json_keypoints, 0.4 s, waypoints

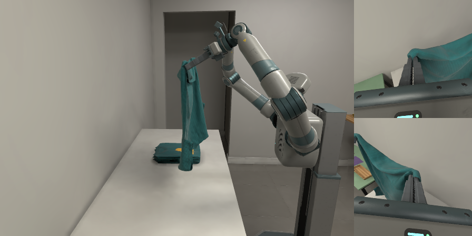R 630 -57 736, 74 52 -42, 57 -82 0, 2. L 628 313 737, 83 -22 -50, -26 -97 0, 4. Base. Camera 519 1470 819, 14 -95 -27, -99 -14 -1
{"right": {"points": [540.7, -119.5, 786.7, 623.5, -47.7, 736.4, 636.4, -66.1, 736.4]}, "left": {"points": [528.4, 340.1, 797.3, 625.4, 301.7, 736.9, 631.5, 324.7, 736.8]}, "base": [0.0, 0.0, 0.000]}

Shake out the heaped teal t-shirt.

{"right": {"points": [540.6, -119.6, 786.8, 624.0, -48.6, 736.6, 635.9, -65.6, 736.6]}, "left": {"points": [527.9, 339.0, 798.0, 625.4, 302.4, 737.7, 630.6, 321.7, 737.6]}}
